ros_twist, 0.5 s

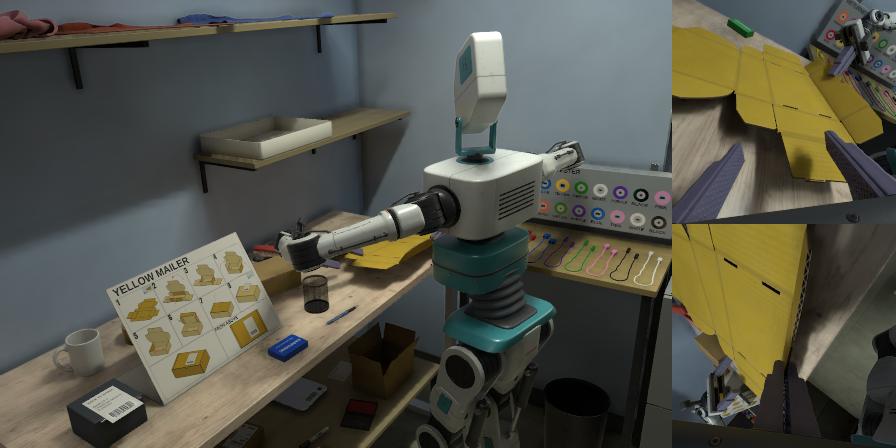R 354 -176 79, 20 80 -56, -83 -17 -53, 3. L 446 152 78, -7 -88 -47, -78 -24 57, 100. Base. Camera -863 1316 850, 71 -61 -35, -66 -75 -5

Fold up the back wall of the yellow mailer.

right_twist: {linear: {x: 0.000, y: 0.000, z: 0.000}, angular: {x: 0.00, y: 0.00, z: 0.00}}
right_gripper: {position: 0.000}
left_twist: {linear: {x: 0.000, y: -0.004, z: -0.012}, angular: {x: 0.00, y: 0.00, z: 0.00}}
left_gripper: {position: 0.100}
cmd_vel: {linear: {x: 0.000, y: 0.000}, angular: {z: 0.000}}
